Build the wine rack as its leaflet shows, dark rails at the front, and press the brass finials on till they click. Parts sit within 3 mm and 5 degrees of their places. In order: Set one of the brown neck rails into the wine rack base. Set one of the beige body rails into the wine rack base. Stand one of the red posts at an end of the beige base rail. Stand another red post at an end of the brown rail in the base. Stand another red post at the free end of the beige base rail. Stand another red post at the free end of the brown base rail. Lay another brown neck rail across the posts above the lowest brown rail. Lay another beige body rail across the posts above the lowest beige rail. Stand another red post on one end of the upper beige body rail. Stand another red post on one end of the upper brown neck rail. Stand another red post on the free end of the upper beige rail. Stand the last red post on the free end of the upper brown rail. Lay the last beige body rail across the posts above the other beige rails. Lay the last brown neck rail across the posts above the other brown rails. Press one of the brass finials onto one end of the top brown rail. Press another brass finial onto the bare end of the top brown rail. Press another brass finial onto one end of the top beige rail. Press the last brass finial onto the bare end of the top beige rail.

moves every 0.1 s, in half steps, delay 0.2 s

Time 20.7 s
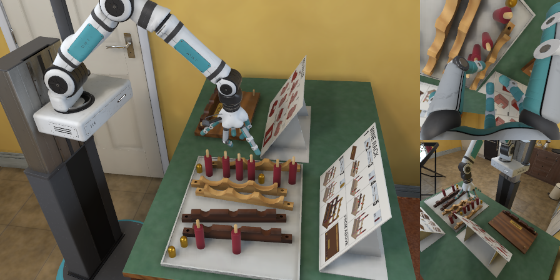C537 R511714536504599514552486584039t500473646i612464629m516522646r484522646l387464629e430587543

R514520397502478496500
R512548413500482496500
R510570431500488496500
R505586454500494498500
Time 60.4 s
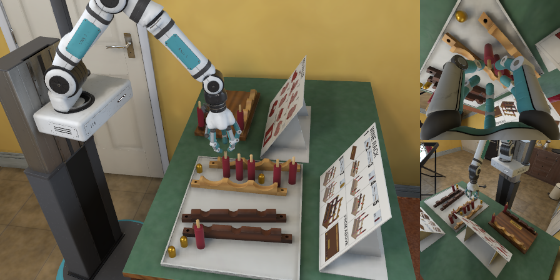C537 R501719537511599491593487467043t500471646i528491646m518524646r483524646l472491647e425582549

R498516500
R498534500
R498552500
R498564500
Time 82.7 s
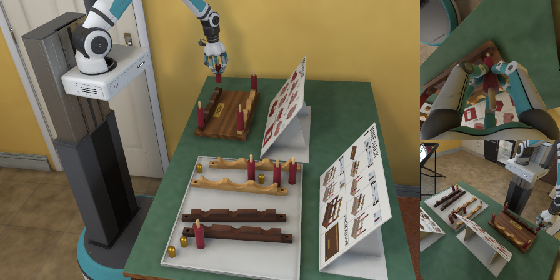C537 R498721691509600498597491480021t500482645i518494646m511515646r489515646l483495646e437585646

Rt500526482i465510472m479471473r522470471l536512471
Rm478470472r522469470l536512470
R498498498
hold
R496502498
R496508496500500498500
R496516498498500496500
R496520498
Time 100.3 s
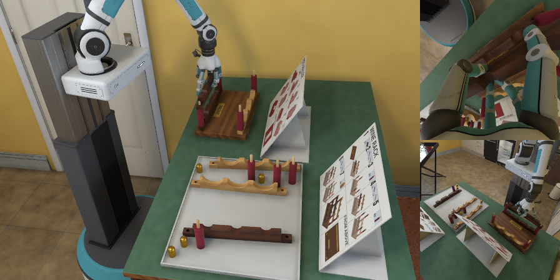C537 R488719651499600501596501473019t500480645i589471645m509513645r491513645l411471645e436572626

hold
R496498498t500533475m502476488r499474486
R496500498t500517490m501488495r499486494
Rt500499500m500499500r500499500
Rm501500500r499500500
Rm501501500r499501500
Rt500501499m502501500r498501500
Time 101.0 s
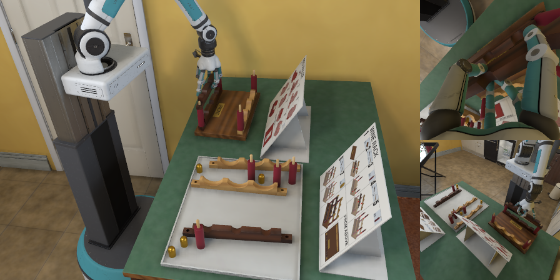C537 R488719651499600501596501473020t500478646i589471645m509513645r491513645l411471645e436573626

Rt500500499m502501500r498501500
Rt500495500i503499499m505504500r495504500l497499499
Rt500493500i512496493m507508500r493508500l488496493
Rt500494501i513496492m505507501r494507501l483494489
Rt500498501i513496492m503504501r497504501l484495489
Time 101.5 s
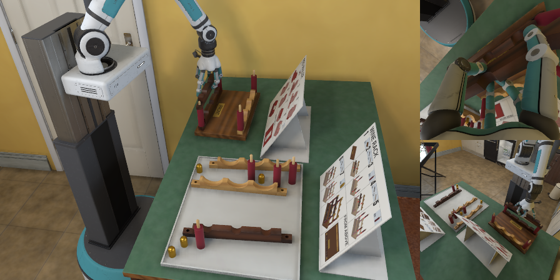C537 R488719651499600501596501473026t500476646i590471645m511516646r489516646l410471645e436573626

R498486498t500501501i511497492l488496491
R498470498t500502500i509497493l493497494
R504448486500502498500i507498494
R510432467500506500500l498499498
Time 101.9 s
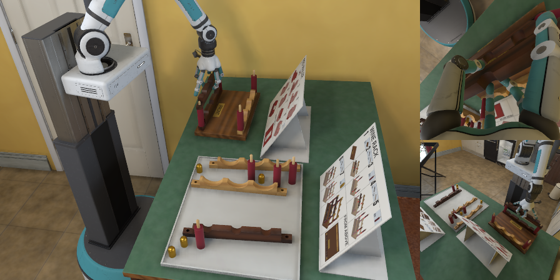C537 R488719651499600501596501473040t500471647i605466635m516522646r484522646l392465633e436572626

R519438442498514500500
R527460419498524500500
R533480405498530500500
R535492403498534500500
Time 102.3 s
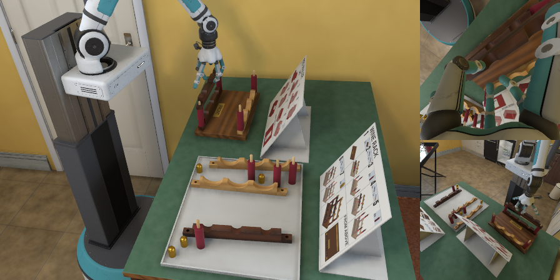C537 R490708647500600501595501470039t500472646i612464630m516522646r484522646l388463630e430566620

R535498407496536500500
R532498413496536500500
R528498417496536500500
R525498420496536500500
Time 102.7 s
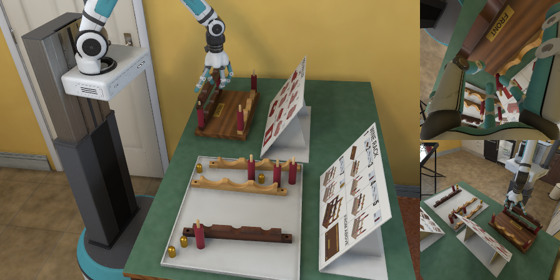C537 R499704624499600499584500446039t500472646i612464630m516522646r484522646l388463629e432566611

R525498422496536500500
R527498425496536498500
R527498425496538498500
R527498425496538498500
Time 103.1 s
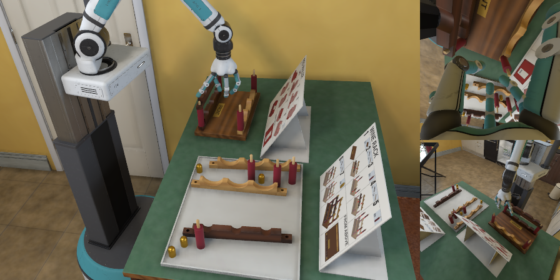C537 R505704607499600497566499425039t500472646i612464630m516522646r484522646l388463629e435568604

R525498424496536498500
R525498424496536498500
R527498423496536498500
R527498421496536498500
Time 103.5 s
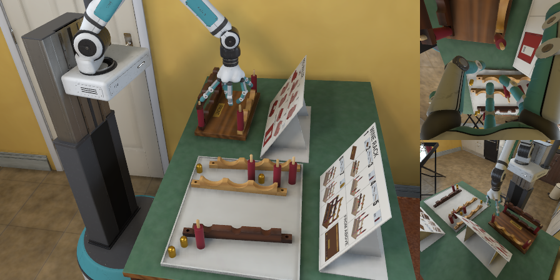C537 R511704591499600496543496410039t500472646i612464630m516522646r484522646l388463629e439570598

R530498417496536498500
R530498411496536498500
R533500407496534498500
R533502403496532496500
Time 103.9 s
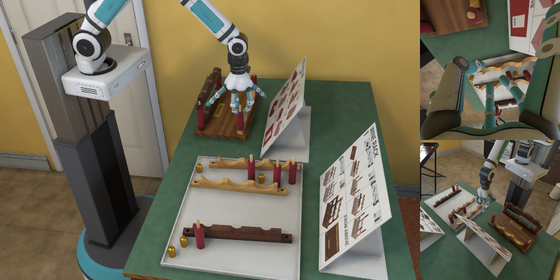C537 R518704573499600494517494402039t500472646i612464630m516522646r484522646l388463629e443574590

R531522409498528496500
R525550422498522498500
R518578446498514500500
R509594471498506498500
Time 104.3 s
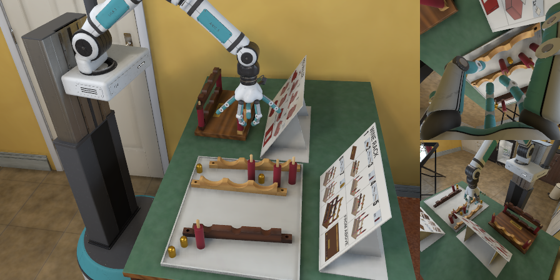C537 R525706553499600492492492401039t500472646i612464630m516522646r484522646l388463629e448582581

R501598488
R498596498
R498580502
R496558502
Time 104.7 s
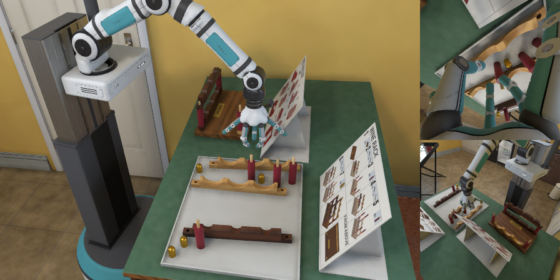C537 R528726545499600492486492401039t500472646i612464630m516522646r484522646l388463629e456596576

R498530500
R496512500
hold
hold
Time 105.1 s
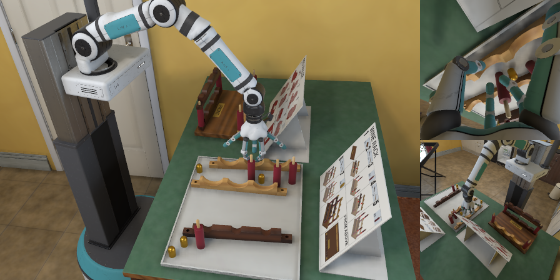C537 R528739545499600492486492401039t500472646i612464630m516522646r484522646l388463629e460605574

R498500500
R498514500
R500530500500502500500
R500542500
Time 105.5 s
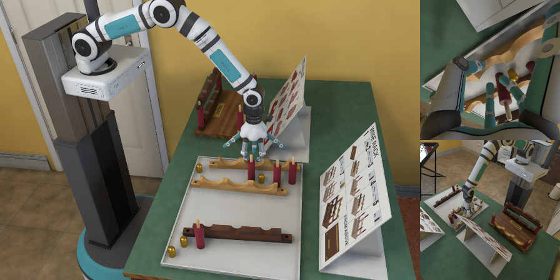C537 R528740545499600492486492401039t500472646i612464630m516522646r484522646l387463629e460605574

R498544500
R496538500
R496526498
R496514498
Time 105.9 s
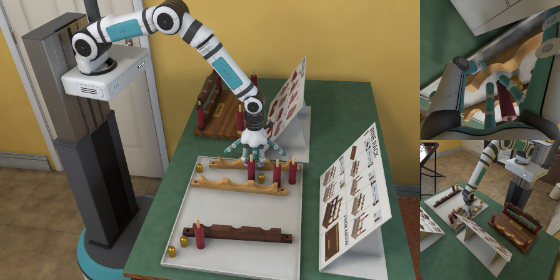C537 R529748546499600492485492401039t500472646i612464630m516522646r484522646l388463629e462612574

hold
R498498500
hold
Rt500501500m499499500r501499500
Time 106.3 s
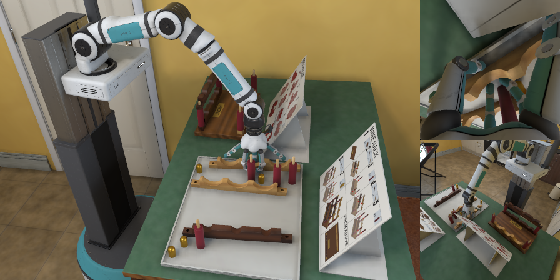C537 R528752545499600492485492402039t500472646i612464630m516522646r484522646l387463629e463615573

Rt500505500m497496500r503496500
Rt500508500m495494500r505493500
Rt500510500m494492500r506492500
Rt500503499m498497499r502497499
Rt500514492i497501503m493490493r507490493l502501502
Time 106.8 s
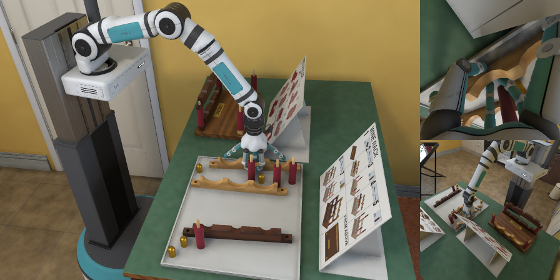C537 R529752546499600492485492402028t500478647i612464630m513518647r487518647l387463629e463615573

Rt500526482i494502505m486481485r514481485l505502504
Rt500532475m483476480r516476480l506502505
R498494500t500531476i494502505m486477482r514477482l506502505
R498478500i494502505m489477483r512476483l506502505
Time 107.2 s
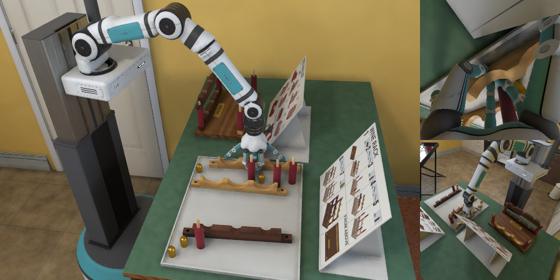C537 R528752546499600492485492402020t500481645i608465633m508515644r492515644l391465632e463615573

R498456500i494502504m490476483r511476483l506502505
R498430498i494502504l506502504
R498406498i493502504r510476483l506502504
R496392500i493502504m491475483r510475483l506502504
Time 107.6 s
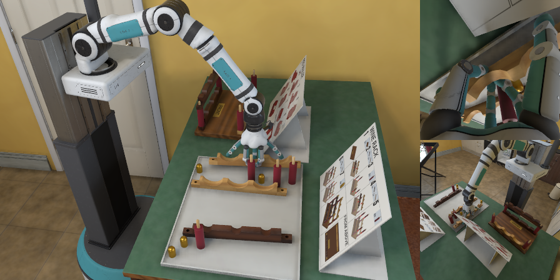C537 R529746546499600491485491401019t500482645i601467638m507515644r492515644l398467638e462611574

R496388500i493502504l506502503
R498388500i493502504r509475483
R498388498
R498388500m492475483l504501502
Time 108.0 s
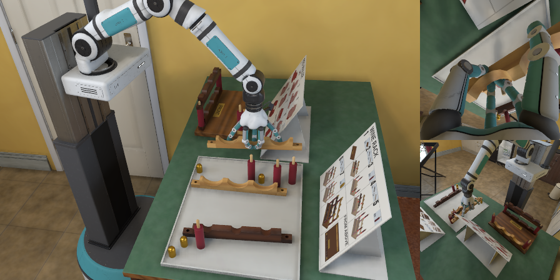C537 R528724546499600491485491402019t500482645i593470643m507515644r492515644l406469643e456596576

R498388500
R498388502t500531476m493474483r508474483l504501502
R498390504500498502500
R498392518500494502500
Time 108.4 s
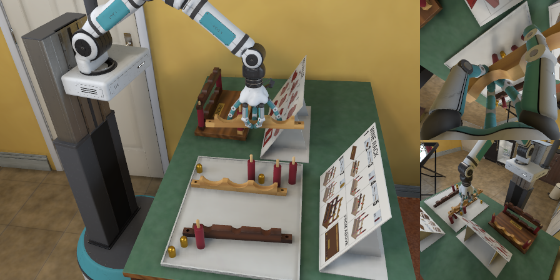C537 R529700546499600491485491402019t500482645i590471645m508515644r492515644l409470644e448584579

R498400534502490500500m493474484r507474484
R499424562502480500500
R498456586502470502500
R499494599504462504500m495474483r506474483
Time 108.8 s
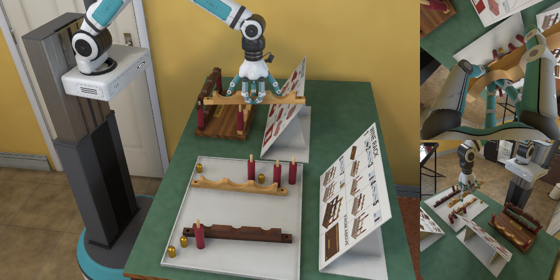C537 R529678551500600492491492401019t500482645i590471645m508515644r492515644l411471645e441574583

R501524601504458504500
R501540599504454502500
R499544599504450502500m496474484r505474484
R497544596504448500500
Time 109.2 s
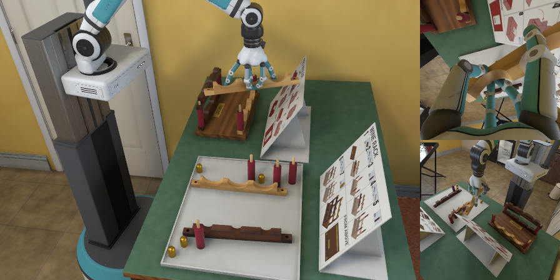C537 R529679573499600493520493402018t500481645i590471645m508514644r492514644l411471645e439571591

R497544596504446500500
R497546596504446502500r504474485
R499546597504448502500
R501544597504448500500m497474485r503474485
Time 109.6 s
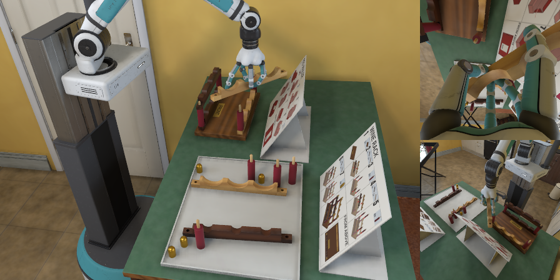C537 R529689594500600495557496418018t500481645i590471645m508514644r492514644l411471645e442573599

R499542597504450500500
R499542599504452500500
R499542599504456498500
R499540595504462498500t500532475m498474485r502474485
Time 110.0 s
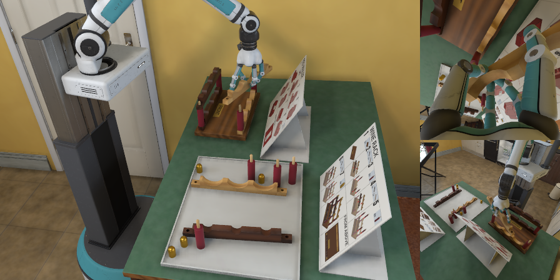C537 R530699616500600497583498445019t500481645i590471645m508514644r492514645l411471645e446577607

R498534586502470500500
R498526566502478500500
R497516546502486498500m499474485r501474485
R497506522
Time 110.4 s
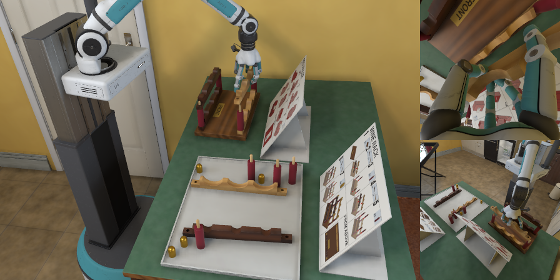C537 R530708636500600498595499469019t500481645i590471645m508514644r491514645l411471645e450583616

hold
Rm500474486
hold
hold
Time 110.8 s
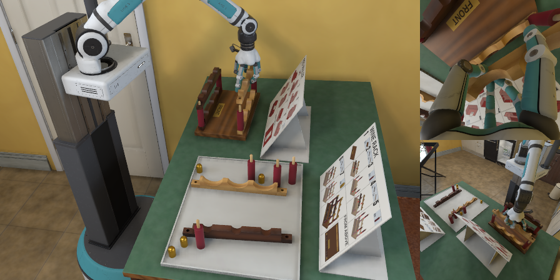C537 R531710640501600499596499473019t500481645i590471645m508514644r491514644l411471645e451586619

R494502497m501474486r500474486
R494508497500498500500
R494512497
R496510498
R496510498m502474487r499474486
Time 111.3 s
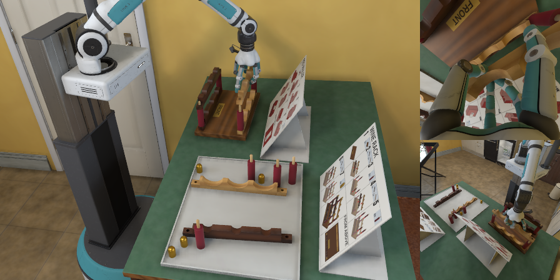C537 R530711640501600499596499473019t500481645i590471645m509514644r491514645l411471645e451586619

R496510498
R498508500
R498506500m503474486r498474486
hold
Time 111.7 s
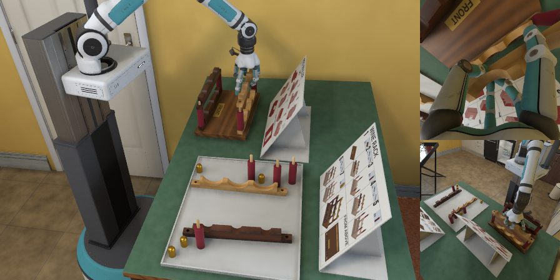C537 R530714640501600499596499474019t500481645i590471645m509514645r491514645l411471645e452587620

hold
hold
Rt500533474r497474486
Rm504474487
R496504498
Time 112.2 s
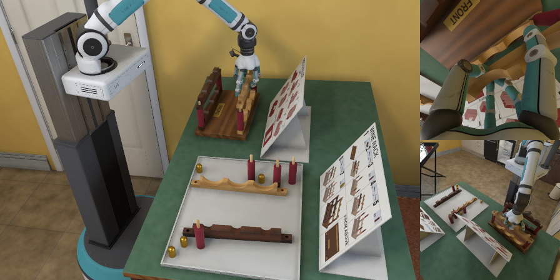C537 R530715640501600499596499473019t500481645i590471645m509514644r491514645l411471645e453588620

R496510498
R496514500m505474487r496473487
R498516500
R498516500
R498514498
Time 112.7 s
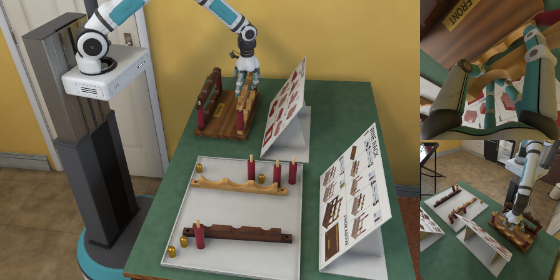C537 R530718640501600499596499473019t500481645i590471645m509514644r491514645l411471645e454589620

R496508498
R496504498
hold
hold
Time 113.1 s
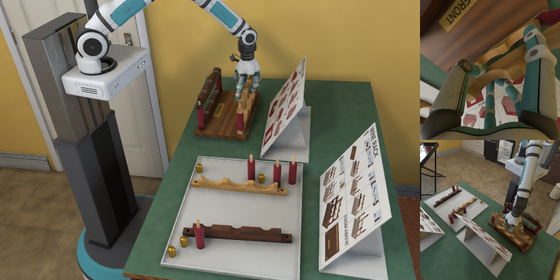C537 R530721640501600499596499473019t500481645i590471645m509514644r491514645l411471645e455591620

R496500500t500528480m505475488r497475487
Rt500521487i499500500m507484495r495484494
Rt500494503i498501501m519509506r482509506l502501501
Rt500455508i497501501m534541508r466541508l503501501
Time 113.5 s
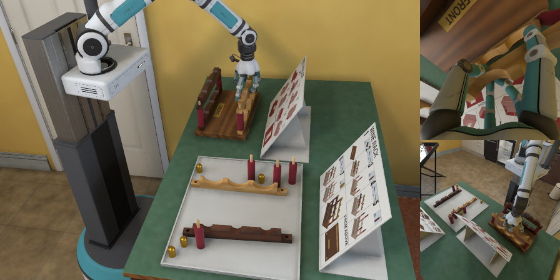C537 R530722640501600499596499473019t500480645i589471645m509513644r491513645l411471645e455591620

Rt500437503i497501501m534549504r465549504l503501501
Rt500444497m526546496r474546496
Rm515528493r484528493
Rt500488496m508514495
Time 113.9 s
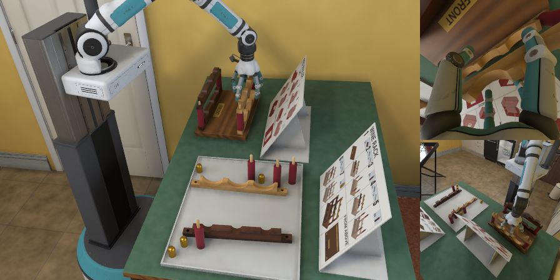C537 R530722640501600499596499473120t500430652i586472646m542553653r459553653l414472646e455592620

Rt500495498
Rr499502499
R498492498t500507499i497501500m499499499r501499499l503501500
R498476498t500511500i494502500m497496500r504496500l506502500
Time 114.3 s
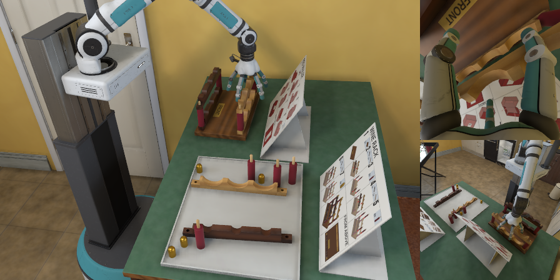C537 R530722640501600499596499473158t500410647i586472646m552572647r447572647l414472646e455592620

R495454493t500512500i492503500m495493500r505493500l509503500
R492430483t500509500i491503500m494492500r506492500l509503500
R488416464t500506500i490503500m494492500r506492500l510503500
R481422439t500504500i490503500m494492500r506492500l510503500
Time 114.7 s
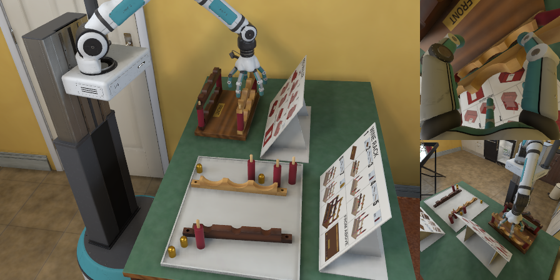C537 R530715639501600499596499474145t500422647i578475647m548566647r452566647l422475647e453589620

R475442419t500504500i490503500m494492500r506491500l510504500
R471466404t500504500i490503500m494491500r506491500l510504500
R469484398t500506500i489504500m494491500r506491500l511504500
R468500396t500507500i489504500m494491500r506492500l511503500
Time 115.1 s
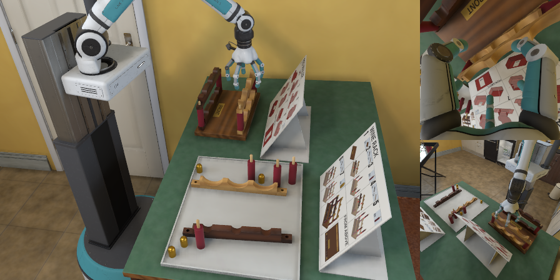C537 R527702628501600500596499474126t500428647i567478647m542557647r458557647l433478647e446577613

R468508396t500508500i489504500m493491500r507491500l511503500
R468510394t500508500i489503500m493491500r507491500l511503500
R470510394t500508500i489503500m493491500r507491500l511504500
R468512396t500508500i489504500m493491500r507491500l511504500
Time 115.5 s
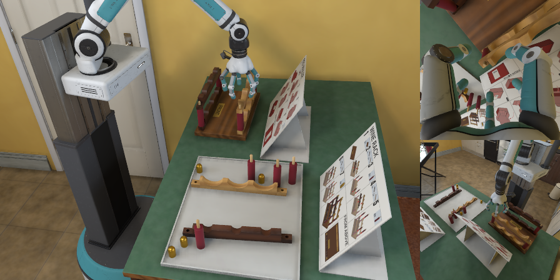C537 R520702603501600500596499474100t500438647i553483647m533545647r467546647l447483647e442573603

R468510396t500509500i489504500m493491500r507491500l511504500
R468510396t500509500i489504500m493490500r507490500l512504500
R468510396t500510500i489504500m493490500r507490500l512504500
R468512396t500511500i489503500m493490500r507490500l511503500
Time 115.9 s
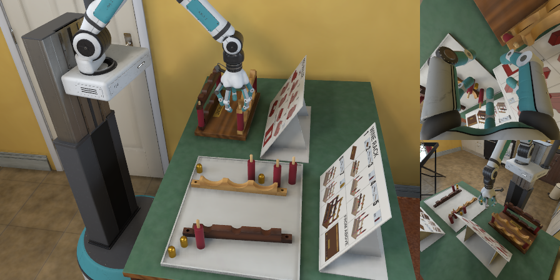C537 R514704583501600500596499474079t500447647i541487647m526536647r474536647l459487647e440571593

R468512396t500511500i494502500m496495500r504495500l505501500
R468512396t500511499i496501499m497496499r503496499l504501499
R470510396t500511500l502501500
R470510396t500505498i490503497m494492496r506491496l509503497
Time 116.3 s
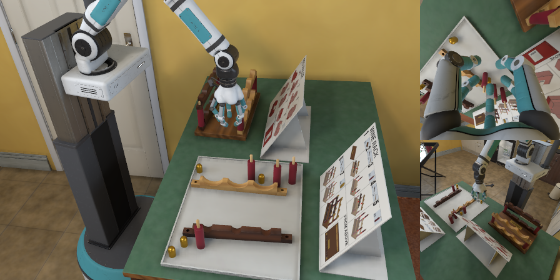C537 R507707557501600500596499474051t500462647i529491647m518525647r482525647l471490647e438572583

R468510396t500499500i500500501m500499500r500499500l500501500
R468512396500500502500t500501501i501500501m501501501r499501501
R468512396t500506499i494502498m497495498r504495498l506502498
R470512396t500500501i501500500m501501501r499501501l499499501
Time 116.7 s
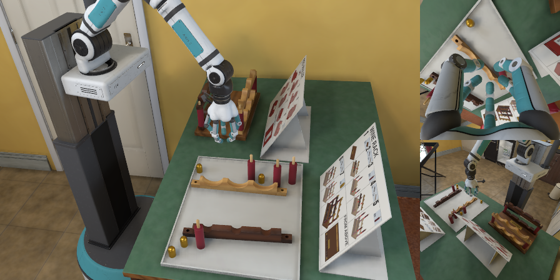C537 R500710535501600500596499474040t500468646i525492646m515521646r485521646l475492646e437575572

R470510396t500501500l498499501
R467510398
R468512396
R470512396
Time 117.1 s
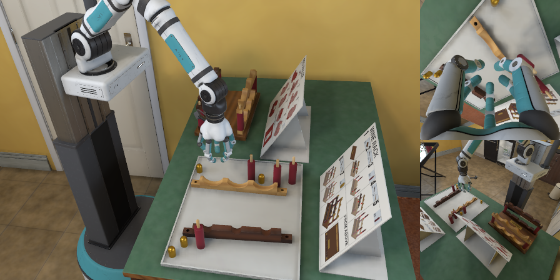C537 R494713512500600500596500474040t500470647i525492646m516522647r484522647l474492646e435580560

R469512398m500501500r500501500
R469510398
R467510398
R467512398
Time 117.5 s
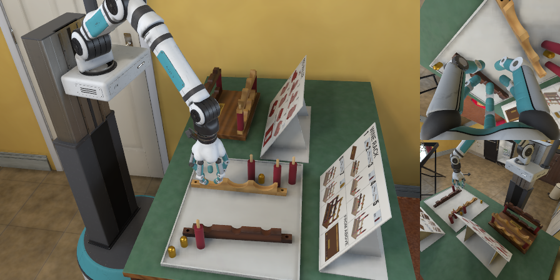C537 R488716490500600500596500474041t500471647i526492646m517523647r483523647l473491647e433588549

R469512398
R471510402
R474508414
R481506435
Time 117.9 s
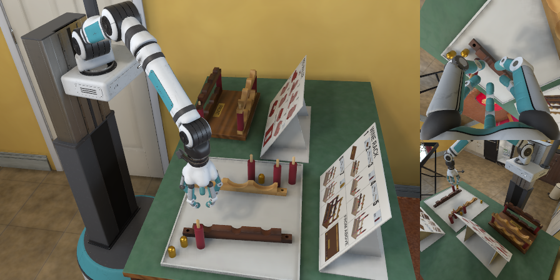C537 R481718467500600500596500474041t500471647i526492646m517523647r483523647l473491647e430599538

R489504458
R492500481
R496498498
hold
